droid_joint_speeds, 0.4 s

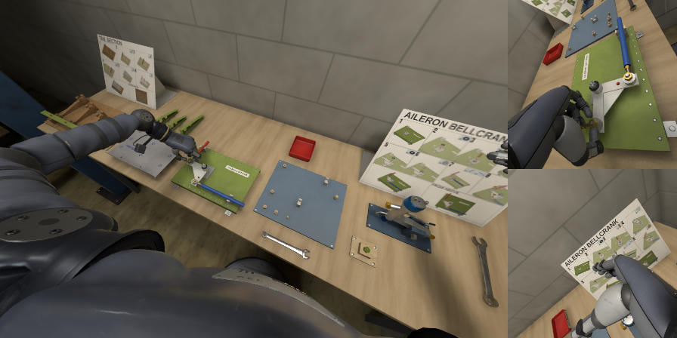R joints -10 58 44 131 -110 75 -81, 462 -384 359, 58 69 -43, 63 -72 -29, 96, tips 15 -12 123, 21 106 124, 4 106 125, -13 107 122, -28 104 102. L joints 42 74 -61 86 117 -61 -80, 453 401 44, -1 1 -100, -25 97 1, 9, tips 17 -29 106, 18 -64 107, 6 -43 74, -10 -40 66, -21 -39 60. Torso joints 761. Base. Head 17 56. Camera 118 21 613, 54 16 -83, 29 -96 0

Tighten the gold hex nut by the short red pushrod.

[0.00, 0.00, 0.00, 0.00, 0.00, 0.00, 0.00, 0.00, 0.000, 0.000, 0.000, 0.000, 0.000, 0.000, 0.000, 0.000, 0.000, 0.000, 0.000, 0.000, 0.000, 0.000, 0.000, -0.18, 0.36, -0.14, 0.60, -0.72, 1.13, 1.88, 0.91, 0.000, 0.000, 0.000, 0.000, 0.000, 0.000, 0.000, 0.000, 0.000, 0.000, 0.000, 0.000, 0.000, 0.000, 0.000, 0.000, 0.000, 0.000, 0.000, 0.00, 0.00]
